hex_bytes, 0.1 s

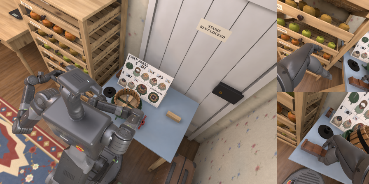R -166 1189 646, -15 99 6, 54 3 84, 16, tips 15 26 124, 16 69 125, 6 44 66, -10 40 59, -21 40 53. L -441 1080 779, 82 57 3, 3 0 -100, 96, tips 15 12 123, 21 -106 124, 4 -106 125, -13 -107 122, -28 -104 102. Base. Camera 1225, 11 83 54, 99 -13 0

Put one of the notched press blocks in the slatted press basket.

80C7EA76A81F7FA80BFCD800800800800800800800800800800800800800800800800800800800800800000800800800800800800800800800800800800800800800800800800
